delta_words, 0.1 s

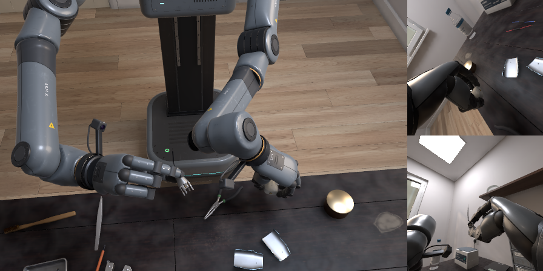R -51 524 317, 97 23 -9, 15 -85 -51, 1, tips 17 34 123, 25 59 125, 6 45 63, -14 43 56. L 157 730 413, 2 99 17, -98 -2 22, 28, tips 17 -21 124, 25 -64 125, 6 -66 124, -13 -42 57. Camera 806, 0 79 61, 100 0 0

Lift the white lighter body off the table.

R right 13 up 30 away 6 tipaway 2 ccw 1 tipright 7 close 1t502508498i499491497m500500500r500500500 L left 13 up 5 near 9 tipnear 4 ccw 1 tipleft 5 close 15t502483497i499510497m500507497r500501500
